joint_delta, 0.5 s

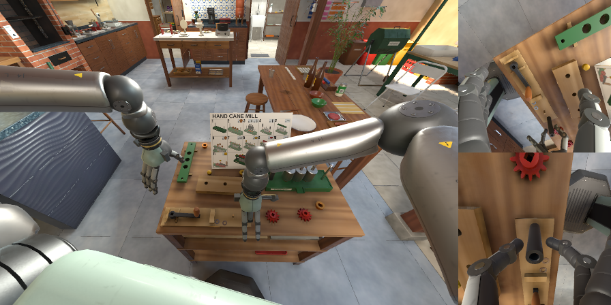R joints 100 7 -117 111 -62 0 -4, 401 4 73, 0 1 -100, -96 -27 0, 33, tips 0 -26 145, 23 103 129, 0 24 146, -23 103 129. L joints 139 59 -137 129 -73 16 -47, 413 316 222, 0 -1 -100, 94 -35 1, 126, tips 0 76 145, 23 -74 147, 0 -74 147, -23 -74 147. Torso joints 753. Base. Camera 133 19 680, 68 15 -72, 22 -98 0

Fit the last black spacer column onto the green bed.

R500500500500500500500479t500512498i500498502m500486497r500499501 L500500500499500500500500 B500500500
